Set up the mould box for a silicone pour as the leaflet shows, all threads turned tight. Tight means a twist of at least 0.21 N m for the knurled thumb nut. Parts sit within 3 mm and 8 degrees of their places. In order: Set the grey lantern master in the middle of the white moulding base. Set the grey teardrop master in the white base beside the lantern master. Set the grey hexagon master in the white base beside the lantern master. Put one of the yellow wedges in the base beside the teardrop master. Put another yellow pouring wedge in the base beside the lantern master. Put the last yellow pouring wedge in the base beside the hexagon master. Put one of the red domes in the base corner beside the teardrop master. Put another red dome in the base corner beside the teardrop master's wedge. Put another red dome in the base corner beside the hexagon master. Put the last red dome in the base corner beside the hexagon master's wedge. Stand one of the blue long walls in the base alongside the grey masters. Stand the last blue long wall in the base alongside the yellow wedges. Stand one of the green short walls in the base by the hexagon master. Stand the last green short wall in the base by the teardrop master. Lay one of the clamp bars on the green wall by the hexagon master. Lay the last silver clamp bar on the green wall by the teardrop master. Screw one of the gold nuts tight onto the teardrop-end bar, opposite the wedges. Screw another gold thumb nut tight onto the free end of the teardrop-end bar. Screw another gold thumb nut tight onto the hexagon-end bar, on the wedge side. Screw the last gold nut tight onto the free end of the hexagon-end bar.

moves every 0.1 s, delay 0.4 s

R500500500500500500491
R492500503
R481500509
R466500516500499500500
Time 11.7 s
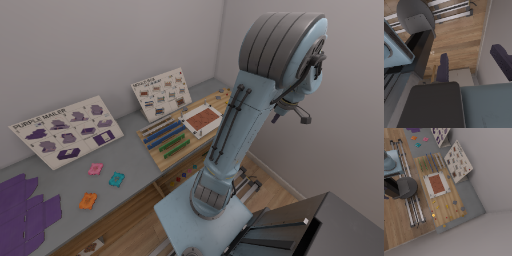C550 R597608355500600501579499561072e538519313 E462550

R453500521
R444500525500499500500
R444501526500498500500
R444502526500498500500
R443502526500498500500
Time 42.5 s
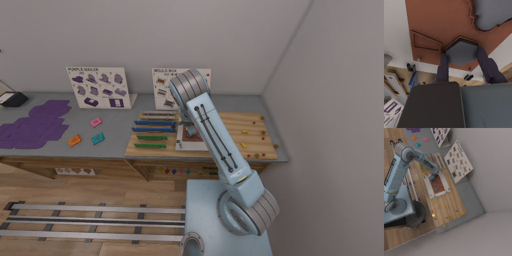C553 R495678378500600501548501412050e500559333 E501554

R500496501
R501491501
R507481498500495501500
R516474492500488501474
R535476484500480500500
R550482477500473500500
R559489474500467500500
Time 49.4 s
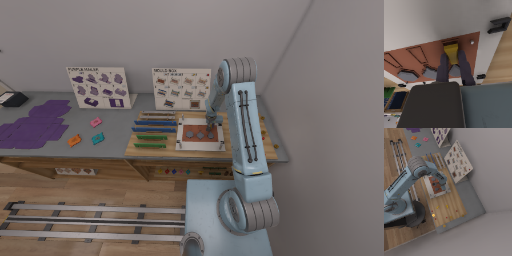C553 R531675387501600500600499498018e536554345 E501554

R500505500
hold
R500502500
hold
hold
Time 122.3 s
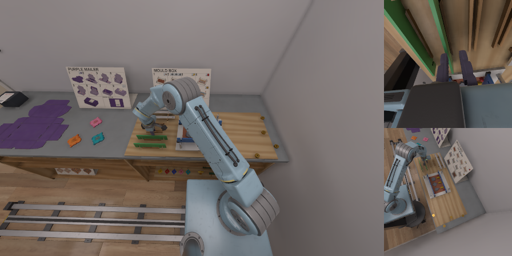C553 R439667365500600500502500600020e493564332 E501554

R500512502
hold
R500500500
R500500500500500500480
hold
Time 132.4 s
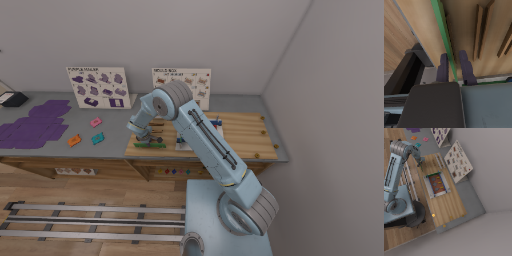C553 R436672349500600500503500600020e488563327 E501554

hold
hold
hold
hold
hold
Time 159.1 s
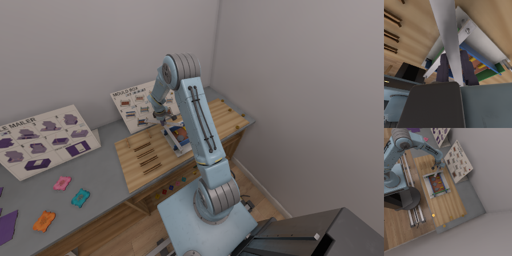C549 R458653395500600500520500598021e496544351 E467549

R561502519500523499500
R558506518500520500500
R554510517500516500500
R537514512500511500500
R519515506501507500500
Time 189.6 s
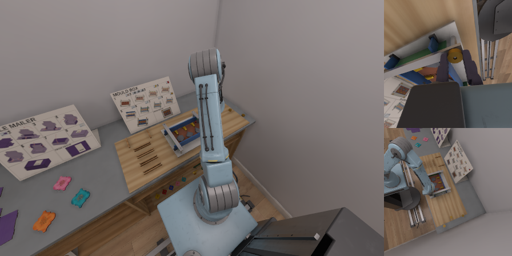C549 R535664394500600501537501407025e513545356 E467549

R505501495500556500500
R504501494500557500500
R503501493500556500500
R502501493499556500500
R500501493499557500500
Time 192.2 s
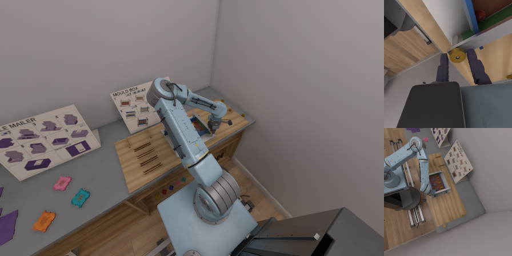C549 R537665387500600501476499597033e473572360 E467549

R504499507500442500500
R503499507500443500500
R500500507500443500500
R499500508500443500500
R498499508500442500500
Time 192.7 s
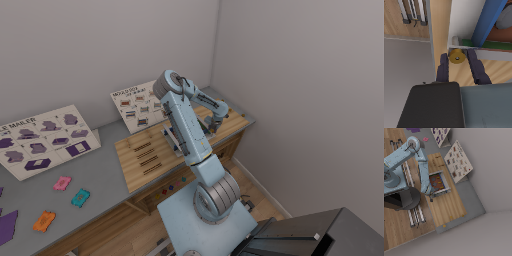C549 R539665389500600500416500554033e482563361 E467549

R496499506500444500500
R494500506500443500500
R494500504500443501500
R493500502500444501500
R493499501500444500500
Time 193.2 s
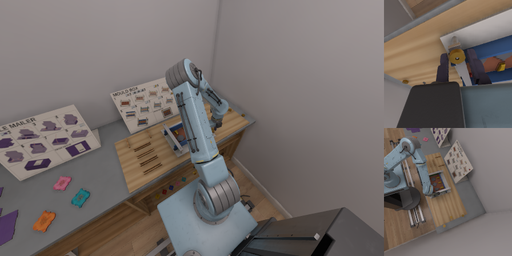C549 R539665393500600500413501450033e496554360 E467549

R492500500500443500500
R493500498500443500500
R493500496500443500500
R494500495500444500500
R495500494500443500500
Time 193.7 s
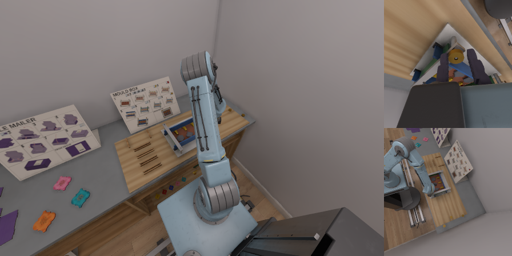C549 R536665395500600501493501400033e508547357 E467549

R497500493500443500500
R498500492500443500500
R500500492500443500500
R502499492500444500500
R504500493500443500500
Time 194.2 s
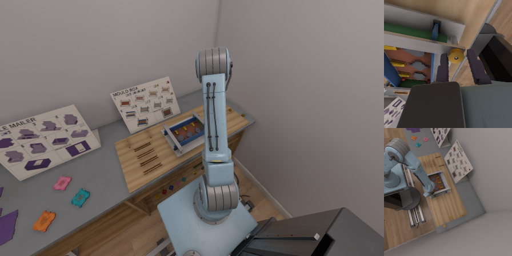C549 R532665393500600500590500457033e519543355 E467549

R505500494500443500500
R506500495500444500500
R507500496500444500500
R508500498500445501500
R506500501500456501500
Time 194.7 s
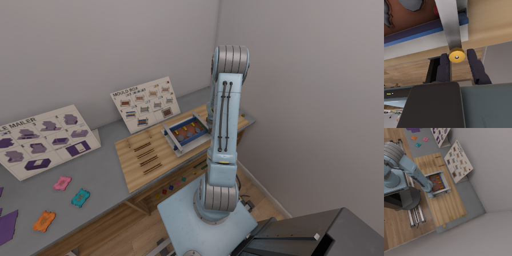C549 R533665389500600500580500560033e531541352 E467549

R504500503500468500500
R501500502500483500500
R501500501500495500486
hold
hold
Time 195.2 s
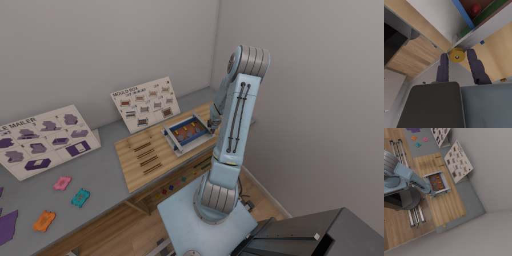C549 R536665387500600500498500600033e544541350 E467549

hold
R500500499
hold
R500500499500501500490
hold
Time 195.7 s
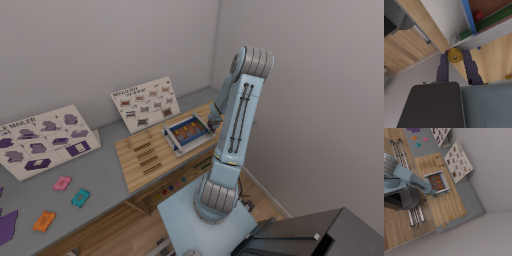C549 R537665388500600500476500597026e546542350 E467549

hold
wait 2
R497500498500524500500
R495500499500548500500
R494500500500557500500
R494500501500557500500
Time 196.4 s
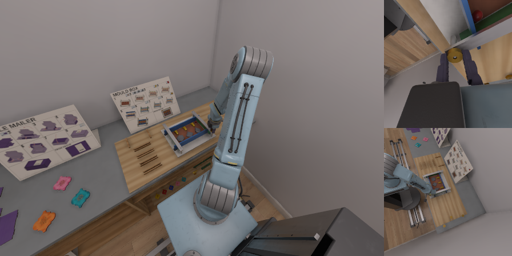C549 R537665388500600500477500597025e546542350 E467549

R495500503500558500500
R496500504500558500500
R497500505500556500500
R498500505500557500500
R500500506500558500500
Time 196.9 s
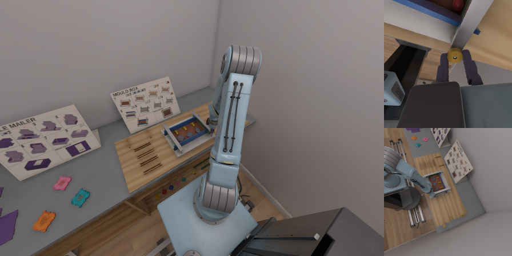C549 R534665388500600500551500586025e537541352 E467549

R501500506500556500500
R503500505500556500500
R504500505500556500500
R505500504500557500500
R506500503500556500500
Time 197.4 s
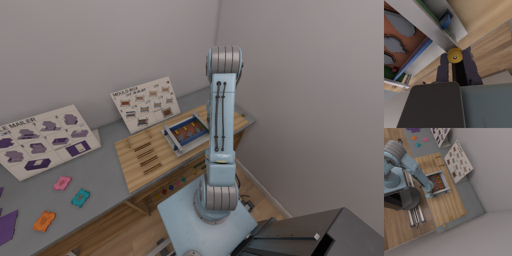C549 R533665391500600501600500493025e525542354 E467549

R507500502500556500500
R507500500500556500500
R508500499500556500500
R508500497500557500500
R507500496500556500500
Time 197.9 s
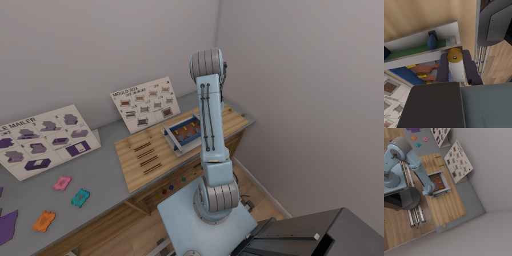C549 R534665394500600501542501409025e513545356 E467549

R506500494499556500500
R505500493499557500500
R504500493499556500500
R503500492499556500500
R501500492499557500500
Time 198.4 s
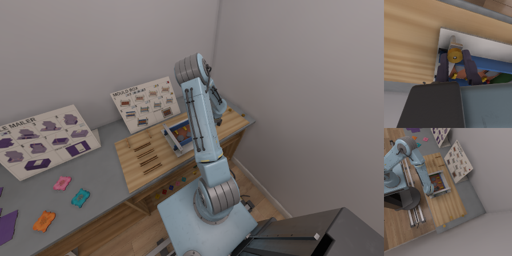C549 R537665394500600501448501414025e501550358 E467549

R499500492499556500500
R498500492499555500500
R498500494499544500500
R498500496499531500500
R499500497499517500500
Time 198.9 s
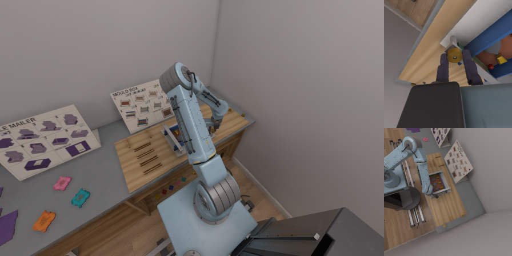C549 R539665391500600501401500515025e487559360 E467549

hold
hold
R500500498500501500510
R500500498500501500509
R500500499
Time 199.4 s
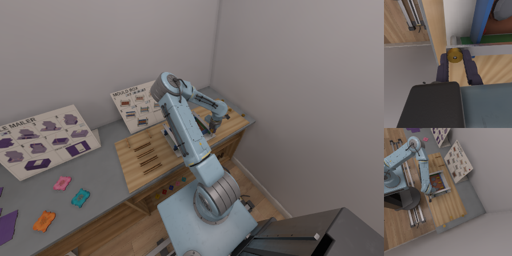C549 R538665389500600501434499575025e478567361 E467549

hold
hold
hold
R501494499
R503487500500498500500
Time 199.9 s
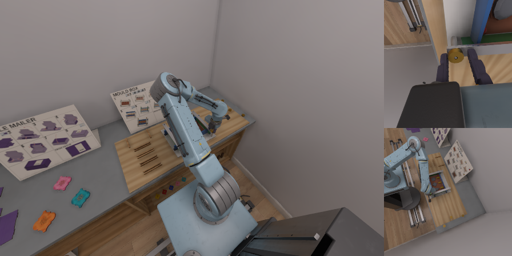C549 R538665389500600501435499576034e478567361 E467549

R510483507499489500500
R519482517499478501504
R530486526498466501500
R538490533498456501500
R540495535498451502500
R539497533498450501500
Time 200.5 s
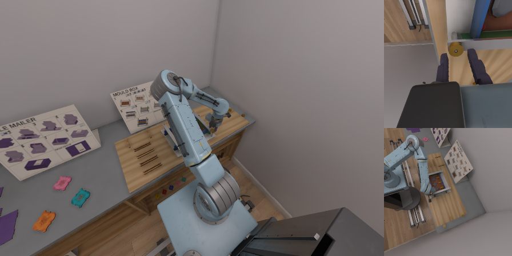C549 R540660390500600500430500571034e480563360 E467549

R536499530498451500500
R535500530498449500500
R535500530498449499500
R534499529498450499500
R533499529499451498500
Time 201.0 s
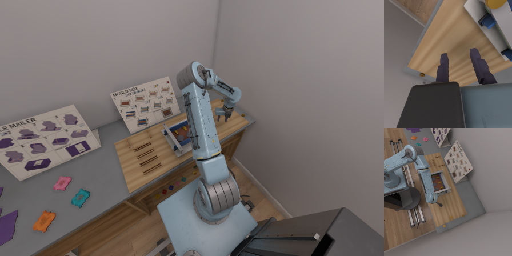C549 R559655406500600496400500499038e505560367 E467549

R534500529500451498500
R535503531500449498500
R536505532500449498500
R535511532500451498500
R535518532501450498500
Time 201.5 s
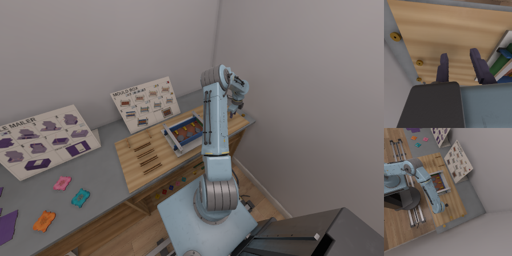C549 R578655422507600495443500418038e527564372 E467549

R529529527502454498500
R522536521502460498500
R511534512501472499500
R504526505501484499500
R499513501
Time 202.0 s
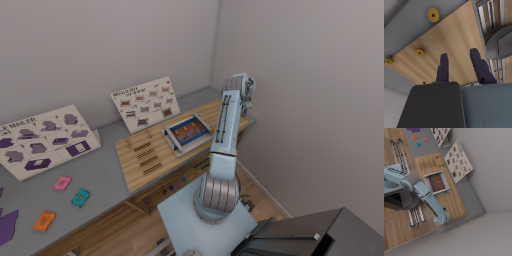C549 R597660440512599504535500406038e550577375 E467549

R499505500501499500500
hold
hold
R494490497
R486480492
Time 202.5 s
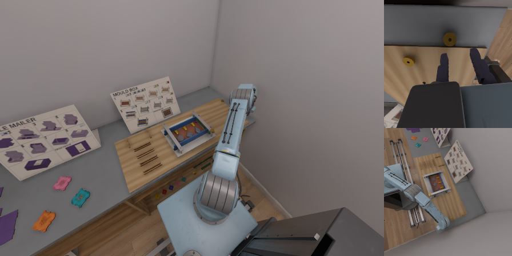C549 R603674446511599511573500431038e560590376 E467549

R474479485
R462484478
R454488473
R449492470499501500500
R448497469
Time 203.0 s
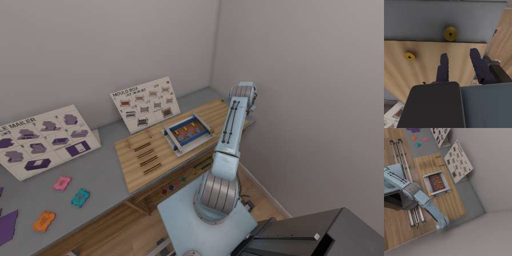C549 R601670444511599512573500431038e558584375 E467549

R446500468
R446501468
R445502468499501501500
R449506470
R455510473
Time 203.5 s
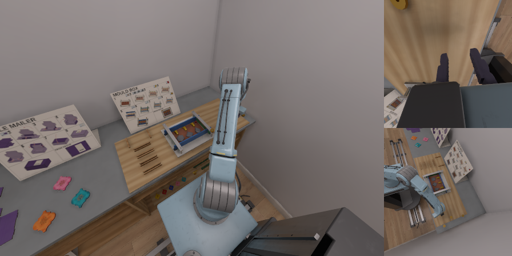C549 R576664429511599511572500431038e541562369 E467549

R468514481500500500500
R482515490
R494512496
hold
hold
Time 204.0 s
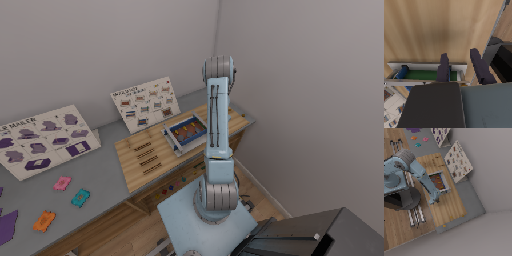C549 R548667413510599511571500430038e524551363 E467549

R500500501
B500496500
R500500500 B500487500
B500475500
B500464500
